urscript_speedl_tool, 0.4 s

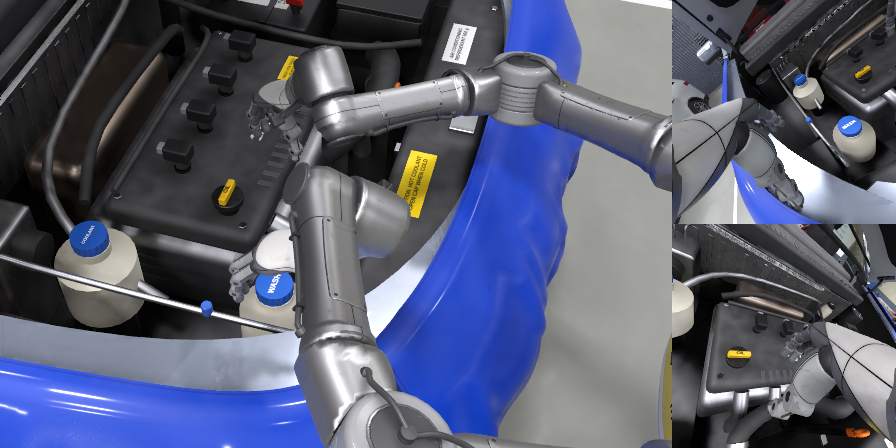R -86 1047 1075, 1 100 -1, -64 2 77, 71, tips 11 7 134, 25 95 136, 6 95 135, -11 95 131. L -49 964 701, 0 100 0, 96 0 -28, 104, tips 9 10 133, 25 -112 135, 6 -113 135, -11 -113 131. Camera 2029, 1 76 65, 100 -1 0

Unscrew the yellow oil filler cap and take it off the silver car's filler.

speedl(in_tool([0.128, 0.084, 0.097, 0.00, -0.01, 0.29]), a=5) # right
rq_move(81) # right
set_thumb([0.000, 0.000, 0.000]) # right
set_index([0.000, 0.000, 0.000]) # right
set_middle([0.000, 0.000, 0.000]) # right
set_ring([0.000, 0.000, 0.000]) # right
speedl(in_tool([-0.001, 0.000, 0.000, 0.00, 0.00, 0.00]), a=5) # left
rq_move(0) # left
set_thumb([0.000, 0.000, 0.000]) # left
set_index([0.000, 0.000, 0.000]) # left
set_middle([0.000, 0.000, 0.000]) # left
set_ring([0.000, 0.000, 0.000]) # left
